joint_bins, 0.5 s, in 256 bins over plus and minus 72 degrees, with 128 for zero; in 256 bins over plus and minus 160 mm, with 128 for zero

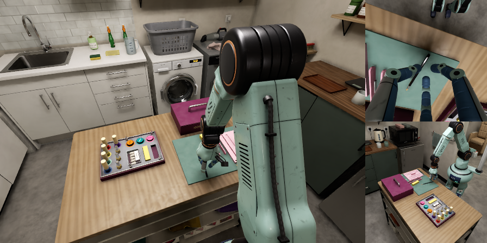R joints 26 26 125 5 24 -93, 348 -177 65, 0 0 -100, 46 89 0, 23, tips 0 -20 147, 17 10 147, -17 9 147. Torso joints 313. Base. Head -34 41. Camera 38 162 724, 62 -42 -66, -57 -82 0

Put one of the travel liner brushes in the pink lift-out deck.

128 139 128 133 118 123 41 128 128 128 128 128 128 128 128 128 128 128 128 128 128 128
